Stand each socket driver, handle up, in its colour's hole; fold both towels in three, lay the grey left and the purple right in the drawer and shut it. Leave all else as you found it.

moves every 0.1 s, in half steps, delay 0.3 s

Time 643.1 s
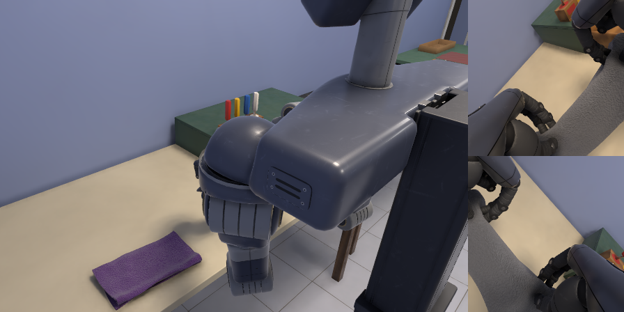C529 R521639500499600501412499548010t515532624i524557626m507557625r490543556l478542551e582643452 L491640472500600501546501411009t515468624i525444626m506443625r490457556l478458551e512638388

L500492494
hold
L497498495
hold
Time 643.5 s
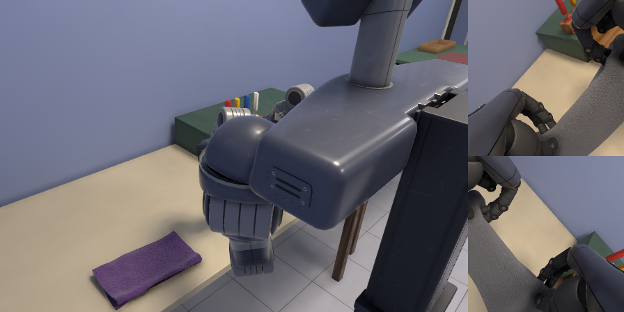C529 R521634501500600500412499548010t515532624i524557626m507557625r490543556l478542551e583640457 L492634472500600501546501411009t515468624i525444626m506443625r490457556l478458551e513635392

hold
hold
hold
hold
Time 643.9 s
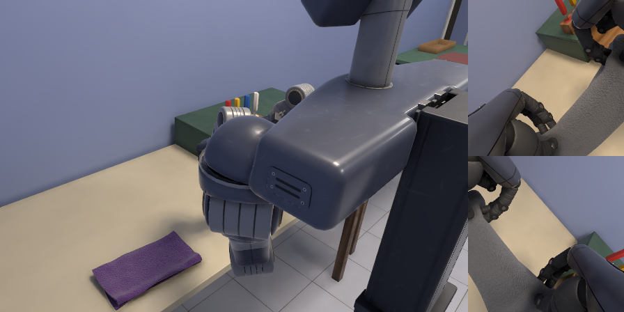C529 R521634501500600500412499548010t515532624i524557626m507557625r490543556l478542551e583640457 L492634472500600501546501411009t515468624i525444626m506443625r490457556l478458551e513635392

B500494500
B500485500
R506498502 B500475500
B499467500
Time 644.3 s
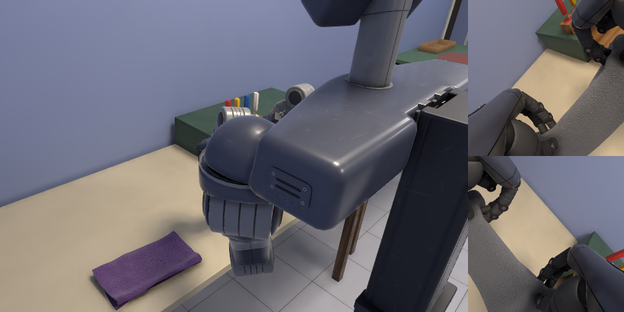C529 R521634501500600500412499548010t515532624i524557626m507557625r490543556l478542551e584640458 L492634472500600501546501411009t515468624i525444626m506443625r490457556l478458551e513635393

B499459500
B500452500
B500447500
B500443501
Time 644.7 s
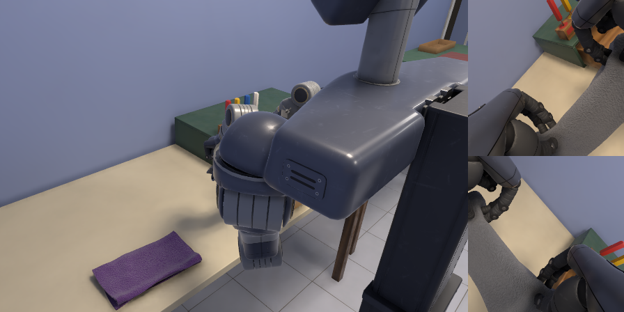C529 R530633509500600500412500548010t515532624i524557626m507557625r490543556l478542551e594640468 L500634480500600501546501411009t515468624i525444626m506443625r490457556l478458551e523635402

B500441501
B499440500
B499440500
B500442500
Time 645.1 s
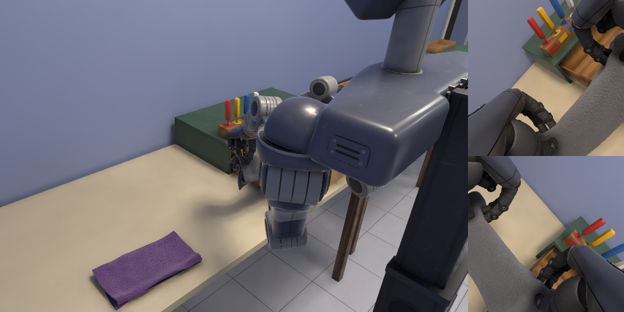C529 R547634526500600500412500548010t515532624i524557626m507557625r490543556l478542551e611640485 L517634497500600501546501411009t515468624i525444626m506443625r490457556l478458551e541635420

B500445500
B500450500
B500457500
B500464500
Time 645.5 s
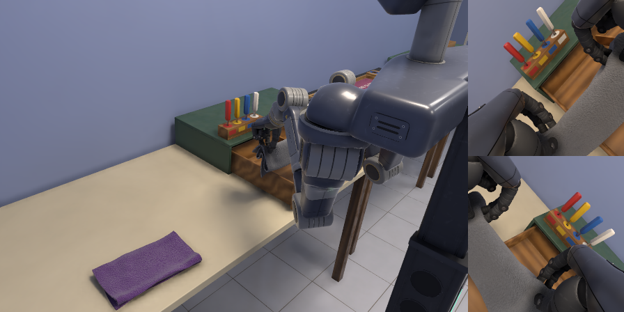C529 R566634544499600500412499548010t515532624i524557626m507557625r490543556l478542551e629640503 L536634516500600500546501411009t515468624i525444626m506443625r490457556l478458551e559635438

B499472500
B499481500
B500491500
hold
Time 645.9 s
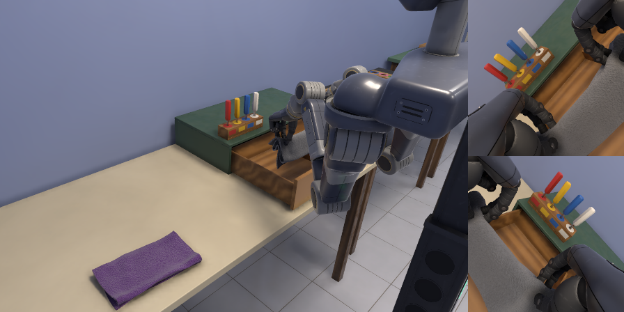C529 R579634557499600500412499548010t515532624i524557626m507557625r490543556l478542551e641640515 L549634529500600500546501411009t515468624i525444626m506443625r490457556l478458551e571635449

hold
hold
hold
hold
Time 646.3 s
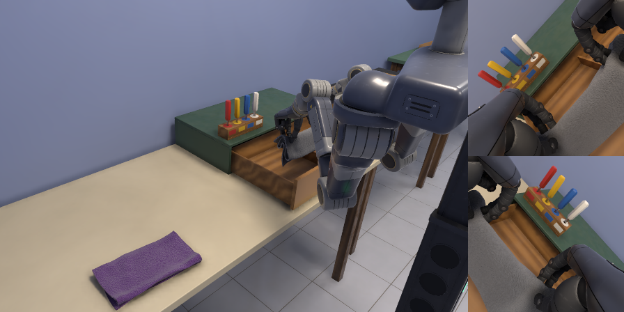C529 R581634559500600500412499548010t515532624i524557626m507557625r490543556l478542551e643640516 L551634531500600501546501411009t515468624i525444626m506443625r490457556l478458551e572635451

hold
hold
hold
R499498496 L499498496
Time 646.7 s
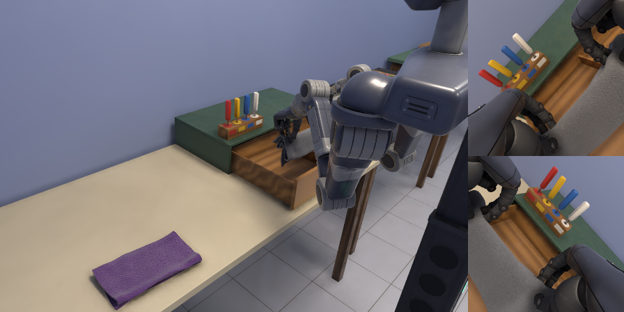C529 R581634559499600500412499548010t515532624i524557626m507557625r490543556l478542551e643640516 L552634531500600500546501411009t515468624i525444626m506443625r490457556l478458551e572635451

R501512496500500500500 L501512496
R503534497 L502536494
R501562496 L500562494
R499586496 L499586496
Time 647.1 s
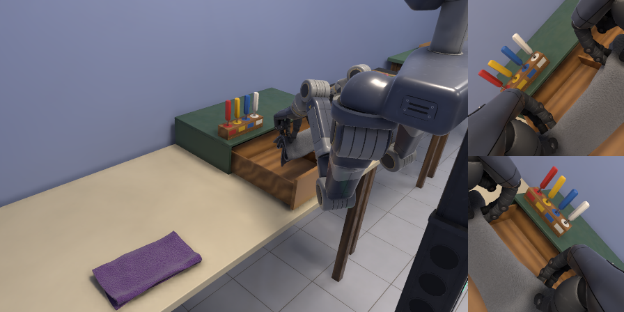C529 R581634559500600500412499548010t515532624i524557626m507557625r490543556l478542551e643641515 L551634531500600501546501411009t515468624i524444626m506443625r490457556l478458551e572636450

R495594503 L493594502
R486584515 L482584512
R472568527 L470566527
R462550539 L460552539
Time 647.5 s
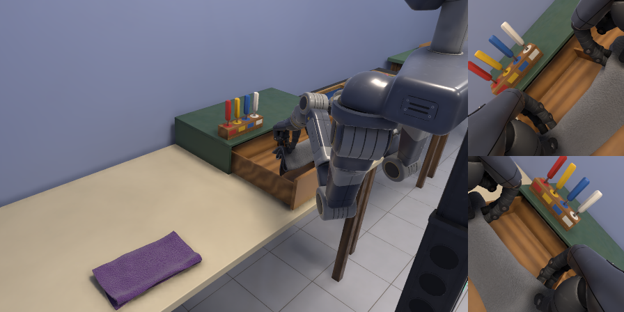C529 R581650559500600500412500548010t515532624i524557626m507557625r490543556l478542551e643646500 L552650531500600500546500411009t515468624i524444626m506443625r490457556l478458551e571641441

R456538546 L455540543
R454534547 L452536545
R460534541 L458534538
R471532529 L468534526
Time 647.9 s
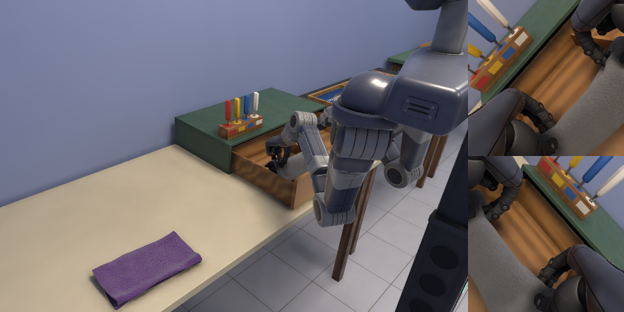C529 R574664566500600500412500547010t515532624i524557626m507557625r490543556l478542551e642645503 L545664538500600500546500411009t515468624i524444626m506443625r490457556l478458551e569640443

R483532516 L479534515
R493530504 L491534504
R501522498 L499526496
hold
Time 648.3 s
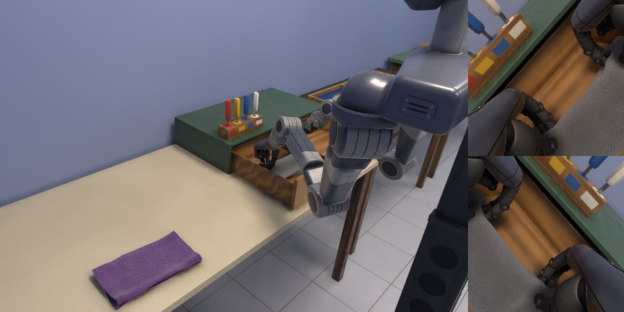C529 R566672574500600500412500547010t515532624i524557626m507557625r490543556l478542551e640643509 L537672546500600500546500411009t515468624i524444626m506443625r490457556l478458551e566638448

hold
R501504498
hold
Rt501510497i499494498m499497498r500500501 Lt501490497i498505498m500503498
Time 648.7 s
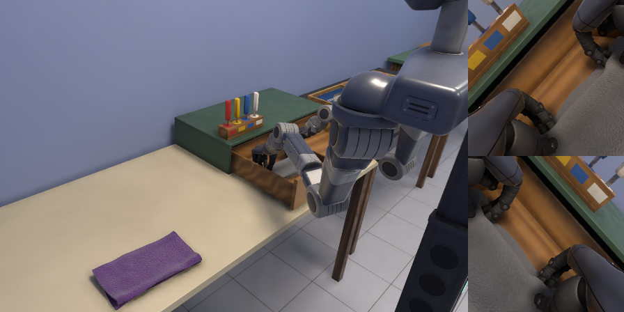C529 R566676574499600500412499548010t515533624i524557626m507558626r490543556l478542551e640644508 L537675546500600501546501411009t515468624i524444626m506443625r490457556l478458551e566638447

R501500498t500493501i501512501m500513501r500500503l501498502 Lt500507501i500487502m500486502r500502503l501502502
Rt500473501i500526501m500528501r500498508l500499505 L499504496t500527501i501471501m500472501r500501505l500501504
R501500498t500467500i500530500m500532500r500499506l500498505 Lt500534501i500468500m500469501r500502506l500501505
Rt500468498i499528498m500524498r500499503 Lt500532498i499473497m500475498l500501504
Rt500477497i499515498r500500502l500500502 L501498496t501522497i499487498r500500502l500500502
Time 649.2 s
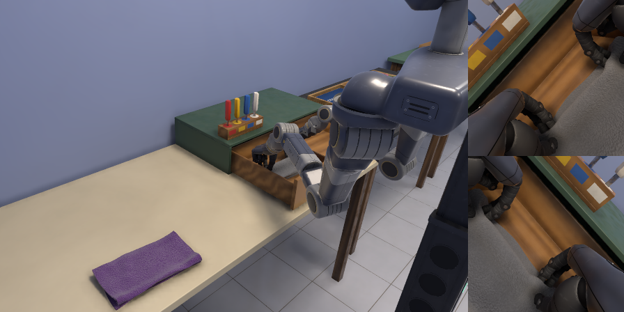C529 R566676574500600500412499548020t515530624i525564627m506565626r490542558l479540552e640644508 L537676546500600501546501411020t515470624i524436627m506435626r490458558l479460552e566638447

R501496496t500485497m500504499r500500502l501500502 Lt500514496m500495499r500500502l500500502
R501494496i500501500r500500502 Lr500500502
Rt499497499r500500502l500500502 L501496498t499503499r500500502
R499496498t498501500r500499501l500500502 Lt499499500r500500502l501500501
